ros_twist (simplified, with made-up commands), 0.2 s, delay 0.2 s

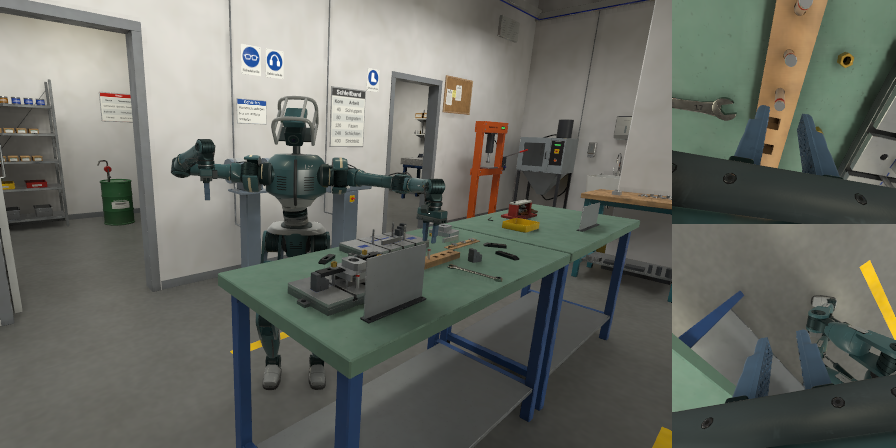R 318 -362 222, 0 0 -100, -97 -24 0, 26. L 513 545 106, 0 -2 -100, -79 -62 1, 30. Base. Camera 1966 80 502, -97 6 -23, 6 100 3

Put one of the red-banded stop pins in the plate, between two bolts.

right_twist: {linear: {x: 0.000, y: 0.000, z: 0.000}, angular: {x: 0.00, y: 0.00, z: 0.00}}
right_gripper: {position: 0.026}
left_twist: {linear: {x: 0.000, y: 0.000, z: 0.000}, angular: {x: 0.00, y: 0.00, z: 0.00}}
left_gripper: {position: 0.030}
cmd_vel: {linear: {x: 0.000, y: 0.000}, angular: {z: 0.00}}
